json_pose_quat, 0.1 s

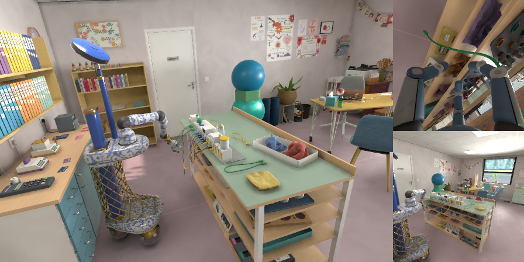R 532 338 652, 61 4 -79, 79 5 61, 45, tips 0 -30 147, 26 15 147, -26 15 147. Base. Camera 297 -1755 1660, 19 91 -36, 97 -24 -8
{"arm": {"position": [0.532, 0.338, 0.652], "rotation": [0.222, 0.646, 0.691, 0.238], "gripper": 0.045, "thumb": [0.000, -0.030, 0.147], "index": [0.026, 0.015, 0.147], "middle": [-0.026, 0.015, 0.147]}, "base": [0.000, 0.000, 0.000]}

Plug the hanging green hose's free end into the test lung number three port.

{"arm": {"position": [0.532, 0.338, 0.638], "rotation": [0.222, 0.645, 0.691, 0.237], "thumb": [0.000, -0.029, 0.146]}}
